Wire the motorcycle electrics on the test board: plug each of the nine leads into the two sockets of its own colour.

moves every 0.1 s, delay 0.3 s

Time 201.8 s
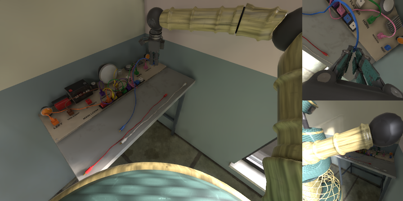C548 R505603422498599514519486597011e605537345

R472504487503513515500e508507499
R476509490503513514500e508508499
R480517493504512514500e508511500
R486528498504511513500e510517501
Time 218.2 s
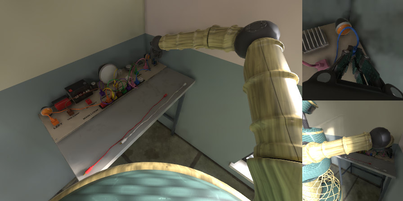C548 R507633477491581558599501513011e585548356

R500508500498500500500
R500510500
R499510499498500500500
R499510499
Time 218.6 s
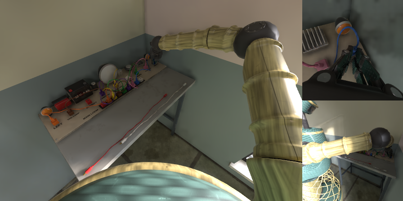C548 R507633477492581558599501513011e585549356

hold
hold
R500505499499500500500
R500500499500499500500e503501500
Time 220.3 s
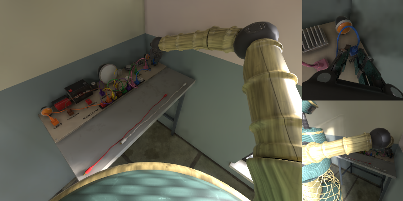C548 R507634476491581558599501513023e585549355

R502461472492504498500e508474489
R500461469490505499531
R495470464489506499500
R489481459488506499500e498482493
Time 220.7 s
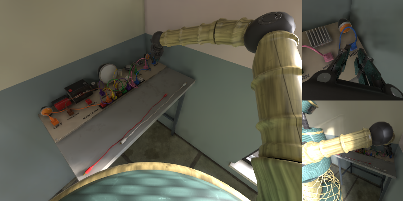C548 R508623469493583556599500512023e589540352

R483492454488506499500e497487495
R481500452488506500500e495488496
R479502450488506500500e493489497
R478502449488506500500e493491498
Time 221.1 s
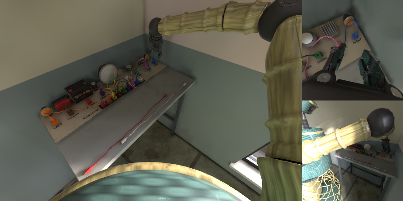C548 R505610453498590543600500504055e591530347

R478503449488506500500e493492498
R479503450488505500500e494494499
R479503450488505501500e495497500
R479503450488506501500e495497500
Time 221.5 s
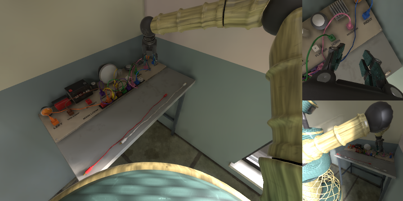C548 R497611432501596528600501495054e589525346

R479503450488506501500e494498500
R479503451488506502500e495499501
R479503451488506502500e496500501
R479503451488505502500e496501502
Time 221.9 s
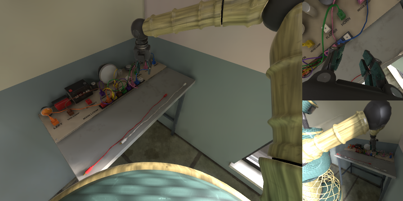C548 R488612410501599511599500486054e587522345

R479503451489505502500e497503502
R480503451489506503500e498505503
R480503451488506503500e498505503
R480503451488506503500e497506504
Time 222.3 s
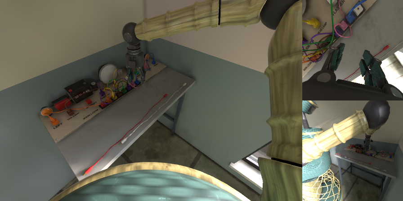C548 R478613389499600495598500478054e584521345

R479504451489506504500e498507504
R480504451489505504500e498508505
R481504451488505504500e498509505
R480503452489506504500e498512506
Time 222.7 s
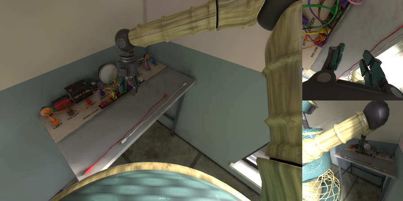C548 R470614368494598480595500469054e583523346

R480504451489506504500
R480504451489506505500
R480503451489506505500e497513507
R481503452489505505500e497517508
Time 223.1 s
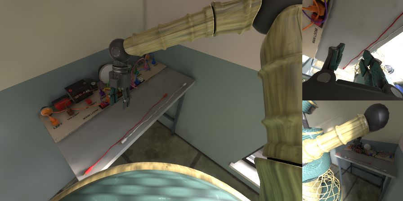C548 R461615347486593466592500462054e582526348

R482505452489505506500e496517508
R481504451490506506500e496517508
R481503451490506506500e493517508
R481505451490506506500e491517508
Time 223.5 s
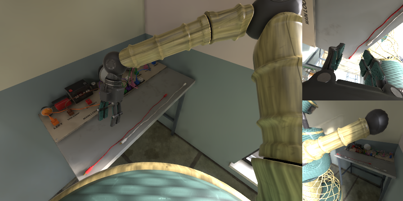C548 R453617326476585454589500454054e580530350

R482507454490506506500e490520509
R484511456490506507500e491525510
R487517463489506507500
R490523470489506507500
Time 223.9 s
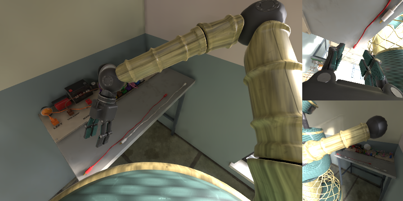C548 R444619305465576445585500447054e577536353

R492523479492506506500
R495519486494504505500
R498510492496502503500
R499503498
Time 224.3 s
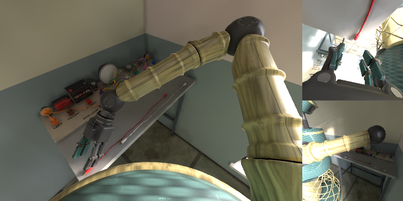C548 R438626289454563438580499440054e573548358

hold
hold
R499505501501500500470e499505501
R498510502e498508502
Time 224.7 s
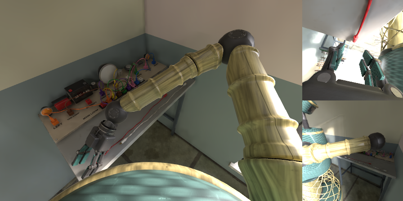C548 R437631285448557436577500437054e573556359

R498513502e496509502
R498513501e496508502
R499512500e497507502
R500510500e497505501
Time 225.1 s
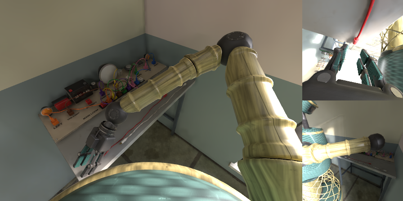C548 R437633286448558437577500437026e573558360

R500506500e497502500
R499503500e498501500
Re498501500
R499502500500500500490
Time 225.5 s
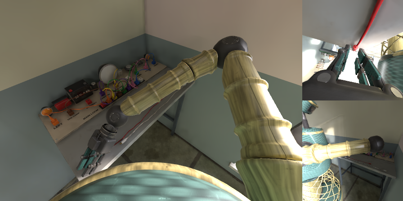C548 R436638286448558437577500437024e571561361

R499502500500500500490
R500502499500500500490
R500502499500500500493
R500502499500500499494
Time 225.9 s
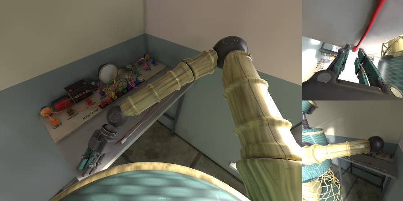C548 R436639286448558437577501437023e571562361

R500502499500500499494
hold
hold
hold
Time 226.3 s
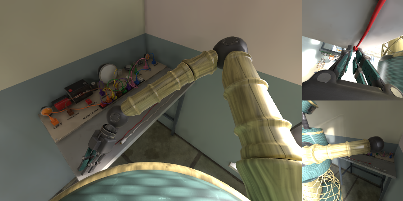C548 R436639286448557437577500436011e571562361

hold
R499495499502498499500
R498486500504496498500
R495476504508493497500
R493469508510490497500
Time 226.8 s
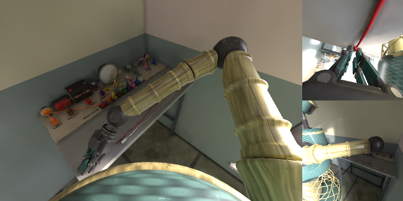C548 R436639286448557437577500436011e572562361

R491465511512489497500e483459491
R490464514513488497500e482460489
R490464516514487497500e481460487
R489464516514487497500e481462486
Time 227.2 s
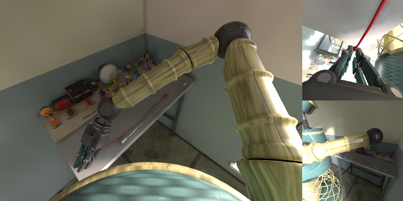C548 R434629288456566439583504445011e566548359

R490467517515488498500e483465486
R492471519515488498500
R495480524514488499500
R499489529514488499500e492482490
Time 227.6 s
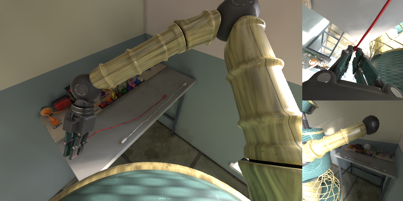C548 R430613295471580447592509463011e558530353

R501495532515488499500e495486492
R502497534515488500500e496487493
R503499534515488500500e498487493
R504499534515488501500e500487492
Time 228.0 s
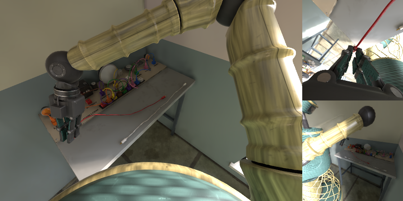C548 R428605304480589459597513481011e553519348

R505500534515487501500e502489493
R505500534515488501500e504490494
R505500534515488502500e505491495
R505500534515488503500e507492495
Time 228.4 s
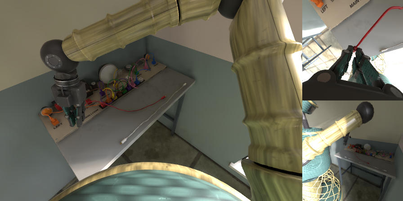C548 R429603318486596477599515502011e552514345

R505501534515488503500e509494496
R506501534515488503500e512496497
R506501534515488504500e514496497
R506501533515487504500e515497498
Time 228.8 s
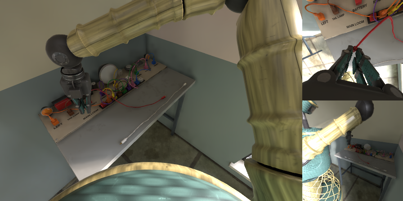C548 R432603335486599499595514526011e555511343

R506502533514487504500e517500499
R506504532514488505500e518502500
R505511527513488506500e516505502
R502518521513488506500e512508504
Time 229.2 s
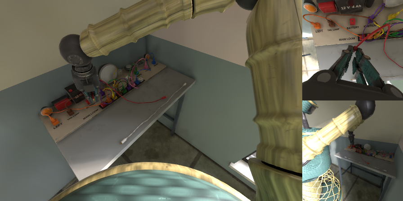C548 R434603348481597515589511544011e560509342

R499527514512489505500e505513507
R496533508511490505500e501516510
R496530503509491505500
R497523501506493504500
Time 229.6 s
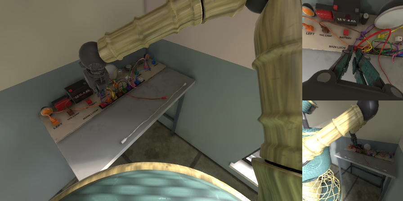C548 R436608362468589531577505564011e567512343

R499513499
hold
R500500499500500500500
hold
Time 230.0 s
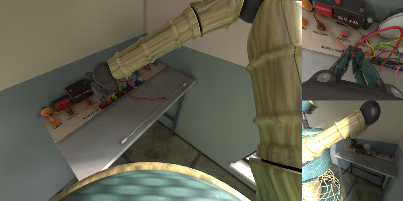C548 R435620365458582538568500574011e567518347

hold
hold
hold
hold
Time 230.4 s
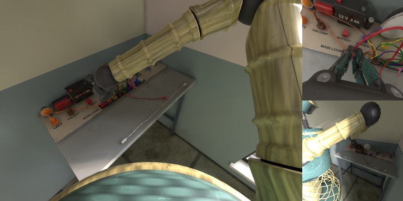C548 R435621365457582538567500574011e567519347

hold
hold
hold
hold
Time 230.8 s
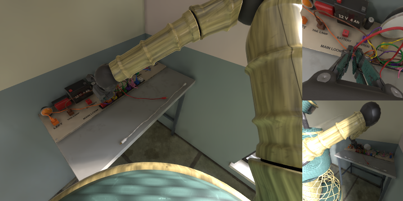C548 R435621365457582538567500574011e567519347

hold
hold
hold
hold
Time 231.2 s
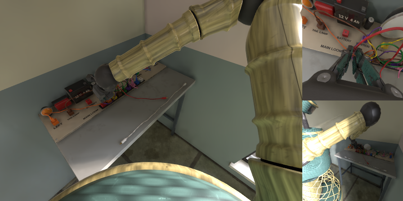C548 R435621365457582538567500574011e567519347

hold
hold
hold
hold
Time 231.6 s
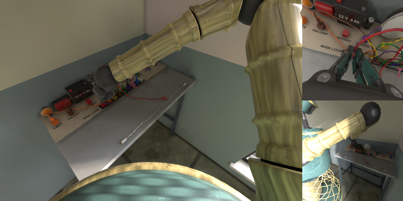C548 R435621365457582538567500574011e567519347

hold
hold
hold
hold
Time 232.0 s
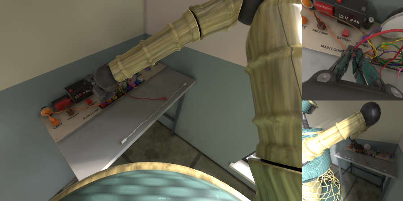C548 R435621365457582538567500574011e567519347

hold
R492504502
R485508504501500500500
R478511506502500500500
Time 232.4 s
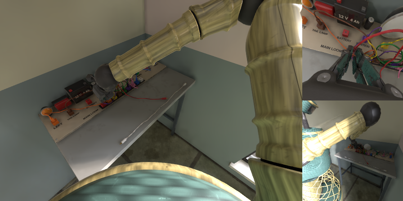C548 R435621365457582538567500574011e567519347

R476512507
R478513506501500500500e477514507
R482513505
R490512503
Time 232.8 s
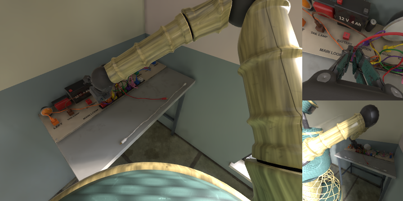C548 R429624367457581539567499574011e561521349

R498510501501500500500
R506505503
R510502505
R512500506
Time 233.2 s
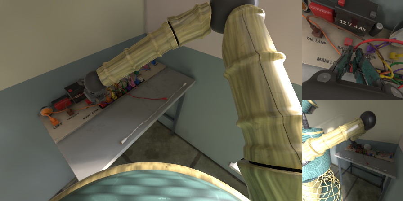C548 R422630369458581540567499574011e552526351

R513500504
R513500498
R515500493
R515501491
